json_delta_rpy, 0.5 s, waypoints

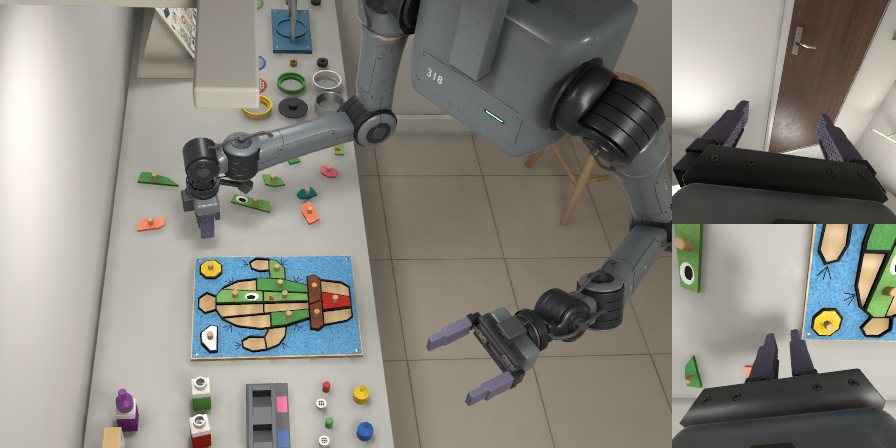R 369 -386 69, 0 1 -100, 47 88 0, 21. L 428 296 399, 97 -26 -3, 26 97 0, 94. Base. Camera 1075 578 1470, -50 -42 -75, -71 70 8

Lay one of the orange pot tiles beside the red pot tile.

{"right": {"position": {"x": 49.0, "y": -114.7, "z": -9.2}, "rotation": {"roll": -0.3, "pitch": -0.1, "yaw": -20.3}}, "left": {"position": {"x": 0.1, "y": -0.1, "z": 0.0}}, "base": {"forward": -0.2, "left": 0.0, "turn_left": 0.0}}
